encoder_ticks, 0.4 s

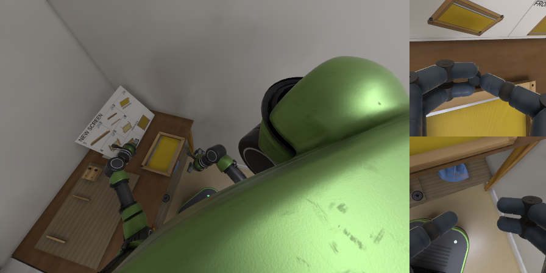R joints -3 -37 131 38 -78 55, 334 -141 911, 58 3 -82, 33 -92 20, 40, tips 0 -29 130, 12 28 130, -12 28 131. L joints -5 0 96 48 -48 100, 611 109 906, 53 -9 -85, 42 -83 35, 3, tips 0 11 129, 12 -9 130, -12 -10 131. Torso joints 701. Base. Head -37 62. Camera 83 -39 1688, 38 -28 -88, -60 -80 0
2014,1626,3539,2482,1160,2673,40,0,-29,130,12,28,130,-12,28,131,1994,2052,3143,2589,1503,3184,3,0,11,129,12,-9,130,-12,-10,131,701,0,0,2048,1628,2753

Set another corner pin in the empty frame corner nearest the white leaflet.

2015,1627,3539,2482,1159,2673,40,0,-29,130,12,27,130,-12,28,131,1840,2209,2985,2345,1521,3585,0,0,8,128,12,-7,129,-12,-7,129,701,0,0,2048,1628,2753
